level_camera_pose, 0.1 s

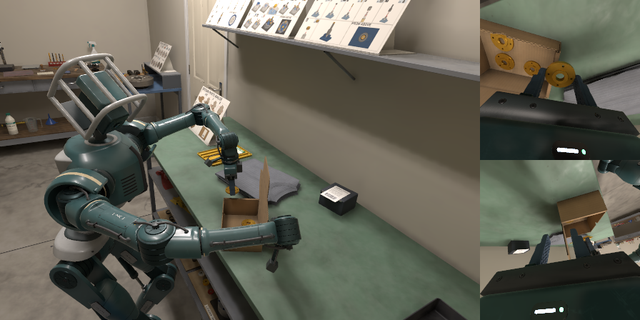R 119 622 721, -6 71 70, -100 -6 -3, 40. L -3 659 1049, 11 99 0, -3 0 100, 54. Base. Camera 781, 2 45 89, 100 -4 0
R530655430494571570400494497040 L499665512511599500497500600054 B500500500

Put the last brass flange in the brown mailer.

L499666500511599499501501600044
